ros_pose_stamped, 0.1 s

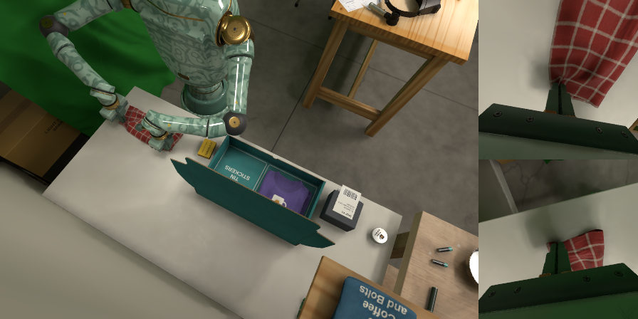R 453 -148 794, 0 -1 -100, -100 1 0, 2. L 473 105 794, 0 0 -100, -100 0 0, 3. Base. Camera 792 599 1864, -36 -17 -92, -46 89 2
right_pose: {position: {x: 0.4526, y: -0.1479, z: 0.7943}, orientation: {x: 0.704, y: -0.710, z: 0.004, w: 0.002}}
right_gripper: {position: 0.0021}
left_pose: {position: {x: 0.4728, y: 0.1054, z: 0.7943}, orientation: {x: -0.708, y: 0.707, z: 0.000, w: 0.001}}
left_gripper: {position: 0.0025}
base: {forward: 0.0000, left: 0.0000, turn_left: 0.000}

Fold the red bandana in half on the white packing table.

right_pose: {position: {x: 0.4531, y: -0.1479, z: 0.7948}, orientation: {x: 0.704, y: -0.710, z: 0.004, w: 0.004}}
right_gripper: {position: 0.0018}
left_pose: {position: {x: 0.4723, y: 0.1057, z: 0.7948}, orientation: {x: -0.708, y: 0.707, z: 0.001, w: 0.001}}
left_gripper: {position: 0.0052}
